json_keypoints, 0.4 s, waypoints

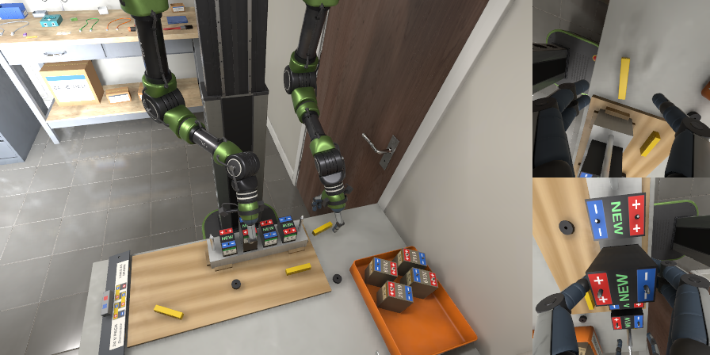R 385 -60 140, -1 0 -100, -100 0 1, 63, tips 0 -39 144, 12 41 146, -12 41 146. L 367 232 85, -5 -1 -100, 96 26 -5, 88, tips 0 53 146, 12 -52 146, -12 -51 146. Base. Camera 852 -163 901, -65 21 -73, 27 96 4
{"right": {"points": [386.2, -59.9, 260.3, 426.0, -60.3, 139.7, 343.2, -60.2, 140.8], "thumb": [0.0, -38.5, 144.3], "index": [11.5, 41.4, 146.3], "middle": [-11.5, 41.4, 146.4]}, "left": {"points": [372.7, 233.1, 204.5, 418.5, 245.9, 81.8, 314.6, 218.1, 87.4], "thumb": [0.0, 53.4, 145.6], "index": [11.5, -51.6, 146.5], "middle": [-11.5, -51.3, 146.5]}, "base": [0.0, 0.0, 0.000]}

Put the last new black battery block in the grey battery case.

{"right": {"points": [386.2, -59.8, 243.5, 418.5, -60.2, 123.1, 350.6, -60.1, 124.0], "thumb": [0.0, 5.5, 127.3], "index": [11.5, 2.3, 135.4], "middle": [-11.5, 2.3, 135.4]}, "left": {"points": [372.5, 235.0, 179.9, 401.9, 242.1, 58.4, 332.5, 223.6, 61.7], "thumb": [0.0, 34.2, 145.6], "index": [11.5, -32.1, 146.4], "middle": [-11.5, -31.7, 146.4]}, "base": [-0.2, 0.0, 0.000]}
